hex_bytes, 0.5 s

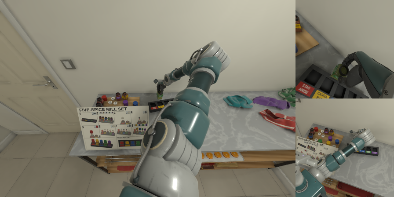R 108 578 659, -5 100 -8, -25 7 97, 39, tips 15 19 124, 23 73 125, 7 73 125, -10 42 56, -22 42 51. Base. Head -70 45. Camera 706, 0 71 71, 100 0 0

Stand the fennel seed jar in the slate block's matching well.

31E5F37ED87B88A84DBF8800800800800800800800800800800800800800800800800800800800800
